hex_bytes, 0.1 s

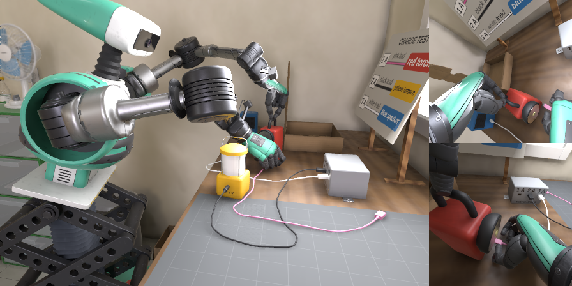R 178 345 891, 27 87 42, 82 3 -57, 13, tips 17 27 106, 17 67 108, 6 43 74, -10 40 66, -21 39 60. L 196 195 954, -5 98 20, -92 4 -39, 0, tips 13 -39 124, 17 -52 124, 6 -44 69, -10 -41 61, -21 -40 55. Base. Camera 351, 0 29 96, 100 1 0

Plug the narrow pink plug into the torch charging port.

7E8801824800800800DD4800800800800800800800800800800800800800800800800800800800800800FFF80080D807800800800800800800800800800800800800800800800
